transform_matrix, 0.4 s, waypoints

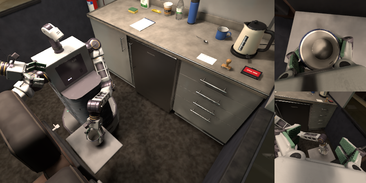R 347 -213 1174, 46 73 -51, 86 -51 4, 112. L 553 -203 719, 23 -45 -86, -89 -45 -1, 83. Camera 1120 -311 1723, -47 44 -76, 73 68 -7
right matrix: 0.230 0.858 0.459 0.347 0.461 -0.511 0.726 -0.213 0.857 0.045 -0.513 1.174; gripper: 0.112
left matrix: 0.384 -0.894 0.231 0.553 -0.774 -0.448 -0.448 -0.203 0.504 -0.006 -0.864 0.719; gripper: 0.083

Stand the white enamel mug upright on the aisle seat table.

left matrix: 0.385 -0.894 0.231 0.553 -0.774 -0.449 -0.446 -0.203 0.503 -0.007 -0.864 0.708; gripper: 0.070
